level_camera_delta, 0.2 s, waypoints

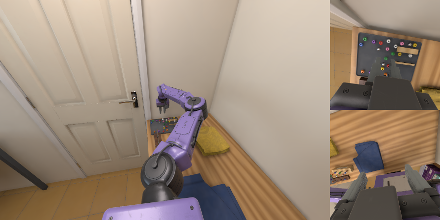R 299 139 -11, 0 100 0, 11 0 -99, 94. L -21 501 747, -3 98 21, 99 0 15, 22. Base. Head 84 33. Camera 636, 0 55 84, 100 0 0

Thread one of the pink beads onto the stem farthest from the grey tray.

R500500500 L501516524501477500500 B500500500
